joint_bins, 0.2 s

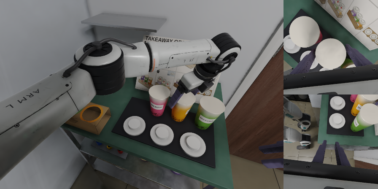R joints 10 70 3 121 -79 90 -45, 367 -284 142, 10 49 -87, 98 -20 0, 30. L joints 93 -14 -93 47 -101 93 104, 560 -56 118, 20 19 -96, 69 -72 0, 103. Torso joints 335. Base. Head 14 43. Camera 150 19 509, 71 17 -69, 23 -97 0

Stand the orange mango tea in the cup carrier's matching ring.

128 128 128 128 128 128 128 59 128 128 128 128 128 128 128 176 128 128 128 128 128 128
